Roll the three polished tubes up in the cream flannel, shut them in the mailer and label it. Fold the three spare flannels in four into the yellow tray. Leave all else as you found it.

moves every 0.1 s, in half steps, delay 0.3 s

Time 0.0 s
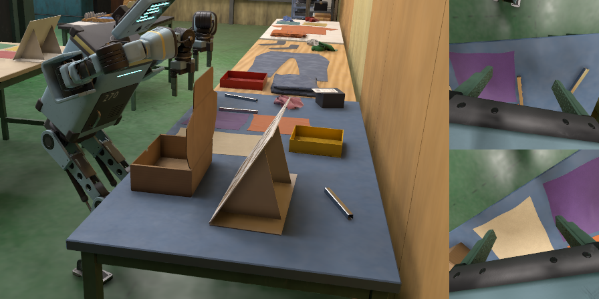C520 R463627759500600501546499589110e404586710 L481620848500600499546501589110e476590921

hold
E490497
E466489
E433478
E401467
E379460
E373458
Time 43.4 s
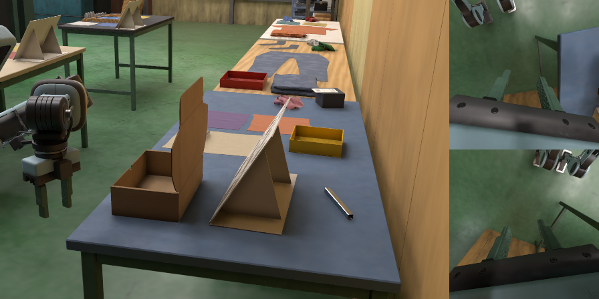C520 R404624414500600500454500589049e381592343 L413631504500600499554500584050e399588578

B510472538
B511471540
B511469542
B511468544
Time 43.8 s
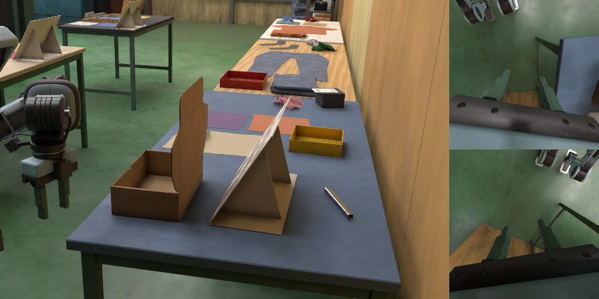C520 R413624412500600500444500583049e398592340 L412631502500600500544500590050e391588575

B512467546
B513465547
B513464548
B513464549
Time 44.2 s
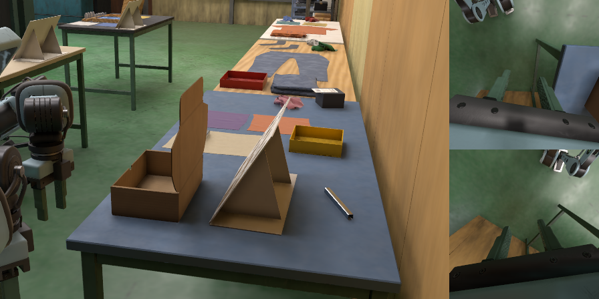C520 R424624412500600500434500575049e419592338 L411631501501600500532500595050e380588571

B514463550
B514462552
B514462553
B514462553
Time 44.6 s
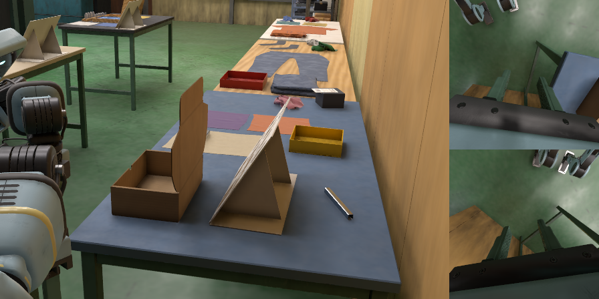C520 R437624413500600500423500564049e444592339 L411631499501600500517500599050e370588563

B515461552
B515461553
B514461553
B514461553
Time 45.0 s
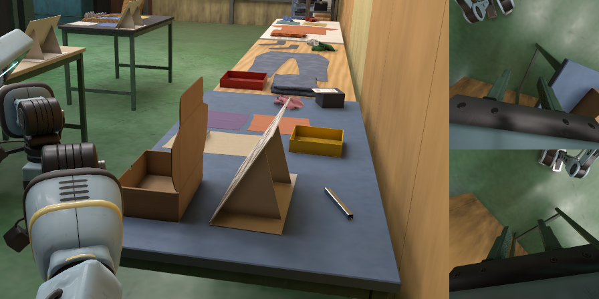C520 R451624417500600500414500550049e469592345 L411631498501600500501500600050e360588554

B514462553
B514462552
B514462551
B514463551
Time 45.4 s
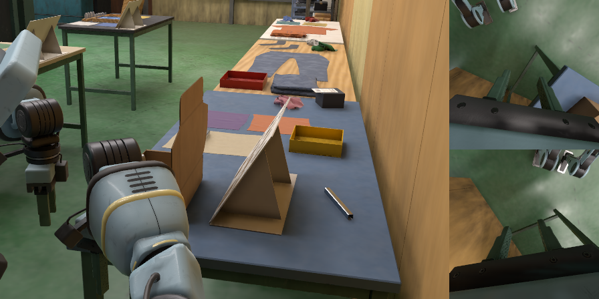C520 R464624423500600500406500535049e494592355 L411631496501600500484500599050e351588543

B514464550
B513464549
B513465547
B512466546
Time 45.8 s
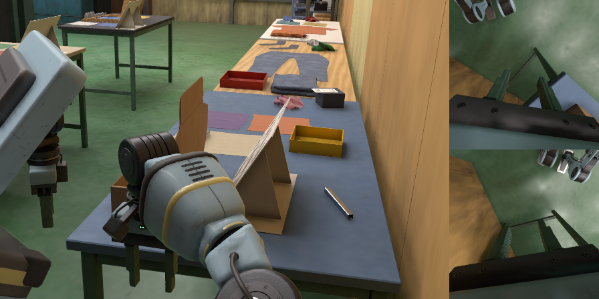C520 R475624430500600500402500520049e515592368 L411631494501600500469500595050e345588531

B512468544
B511469542
B511470541
B510472539
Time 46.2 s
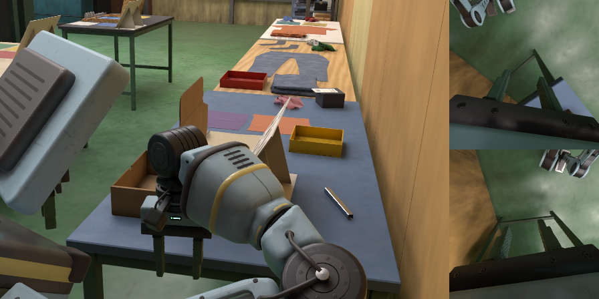C520 R484624439500600500400500506049e533592383 L412631493501600500455500590050e341588520

B509473536
B509475534
B508476532
B507478530
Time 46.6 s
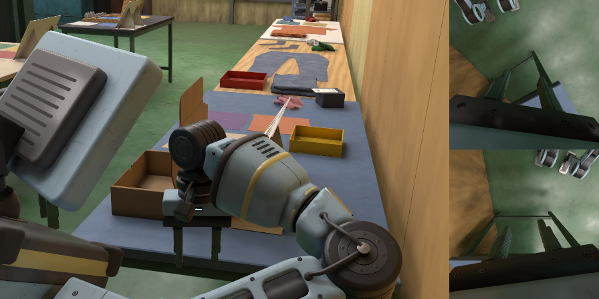C520 R491624447500600500400500494049e546592397 L413631492501600500445500584050e339588510

B507480527
B507482524
B506484521
B504486519
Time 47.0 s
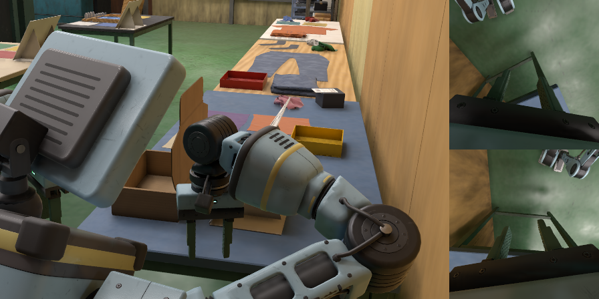C520 R495624453500600500401500485049e555592409 L413631491500600500437500578050e338588502

B503489516
B503491513
B503492510
B502494507
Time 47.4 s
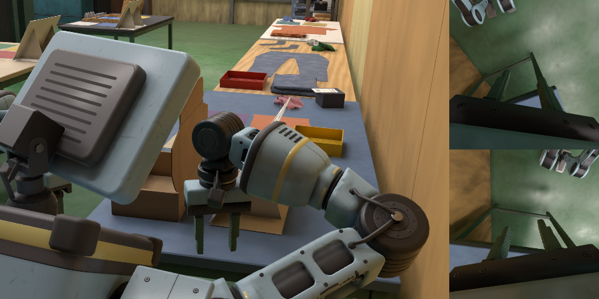C520 R498624458500600500402500479049e560592417 L414631490500600500433500574050e338588497

B501497504
hold
hold
hold
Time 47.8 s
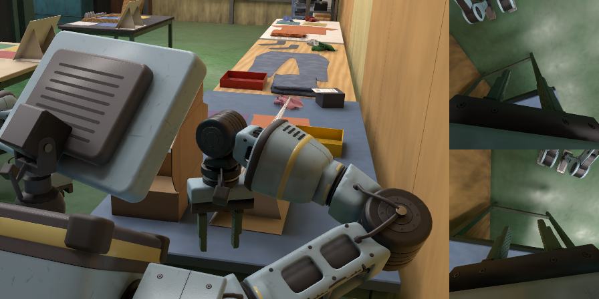C520 R499624460500600500403500476049e562592421 L414631490500600500431500573050e338588495

hold
E502498
E508492
E513487
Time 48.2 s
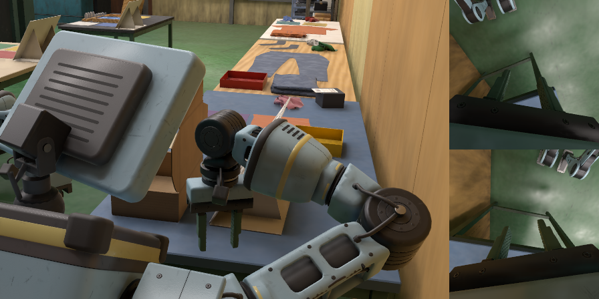C520 R499624460500600500403500476049e561592421 L414631490500600500431500573050e338588495

E512488
hold
hold
hold
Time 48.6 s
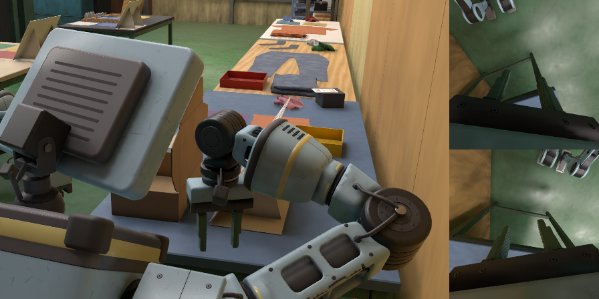C520 R499624460500600500403500476049e561592421 L414631490500600500431500573050e338588495

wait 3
R526510521
R554520543500502500500
R566524552
R564524551500502500500
